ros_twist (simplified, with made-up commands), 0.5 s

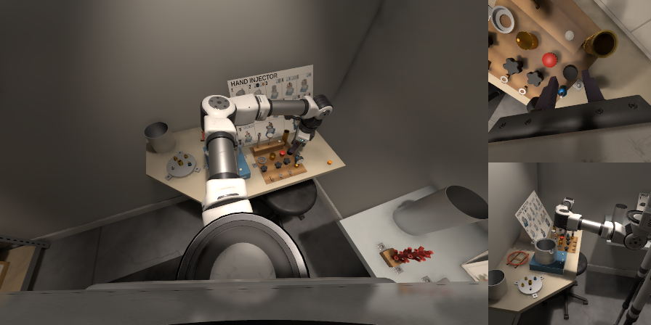R 730 -235 51, 6 16 -98, 94 -34 0, 42. Base. Head -1 55. Camera 242 -1 622, 57 -1 -82, -2 -100 0

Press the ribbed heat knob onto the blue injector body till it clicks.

twist: {linear: {x: 0.003, y: 0.000, z: -0.049}, angular: {x: 0.00, y: 0.00, z: 0.00}}
gripper: {position: 0.042}
cmd_vel: {linear: {x: 0.000, y: 0.000}, angular: {z: 0.000}}
head: {pan: 0.00, tilt: 0.00}
